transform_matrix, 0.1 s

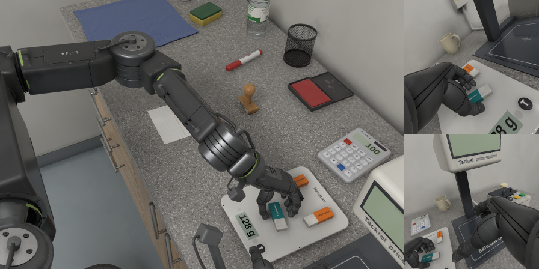R 414 -355 194, 60 50 -63, 69 -72 7, 81, tips 13 -10 103, 18 89 104, 3 90 105, -11 90 102, -24 88 86. L 523 -214 37, 1 -24 -97, -94 34 -9, 37, tips 13 -11 104, 18 -60 105, 3 -61 105, -10 -60 103, -23 -57 92. Camera 198 -517 725, 30 60 -74, 89 -45 0
right matrix: 0.414 0.688 0.596 0.414 0.474 -0.722 0.504 -0.355 0.777 0.074 -0.625 0.194; gripper: 0.081; thumb: 0.013 -0.010 0.103; index: 0.018 0.089 0.104; middle: 0.003 0.090 0.105; ring: -0.011 0.090 0.102; little: -0.024 0.088 0.086
left matrix: -0.351 -0.936 0.009 0.523 -0.909 0.339 -0.243 -0.214 0.225 -0.094 -0.970 0.037; gripper: 0.037; thumb: 0.013 -0.011 0.104; index: 0.018 -0.060 0.105; middle: 0.003 -0.061 0.105; ring: -0.010 -0.060 0.103; little: -0.023 -0.057 0.092

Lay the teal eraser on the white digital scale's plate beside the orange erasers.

right matrix: 0.413 0.688 0.596 0.414 0.475 -0.722 0.503 -0.354 0.777 0.075 -0.625 0.194
left matrix: -0.351 -0.936 0.010 0.519 -0.909 0.338 -0.244 -0.210 0.225 -0.095 -0.970 0.072; gripper: 0.044; thumb: 0.013 -0.010 0.104; index: 0.018 -0.065 0.105; middle: 0.003 -0.066 0.106; ring: -0.010 -0.067 0.103; little: -0.023 -0.067 0.092
